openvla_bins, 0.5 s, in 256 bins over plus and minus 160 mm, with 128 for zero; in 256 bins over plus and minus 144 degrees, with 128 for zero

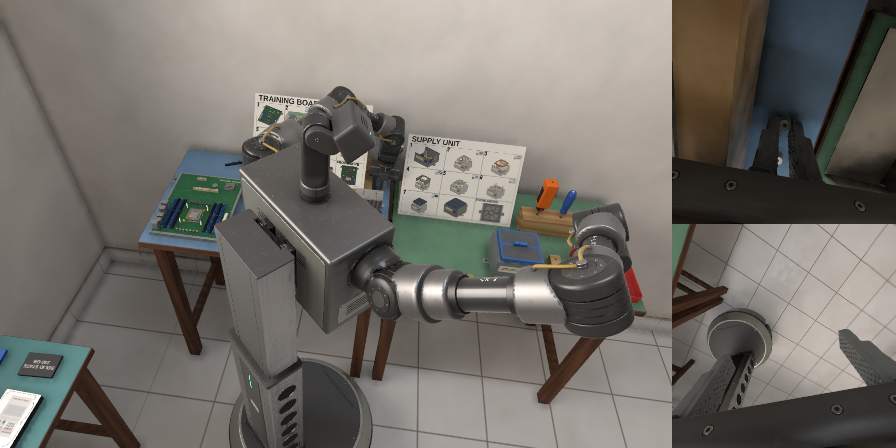R 524 199 1106, -5 69 73, 62 59 -52, 110. L 171 -136 1877, -10 68 73, 99 16 -2, 11. Base. Camera 2129, 4 -69 -73

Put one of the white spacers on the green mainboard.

128 128 128 128 128 128 255 130 111 108 128 128 127 19 128 128 128
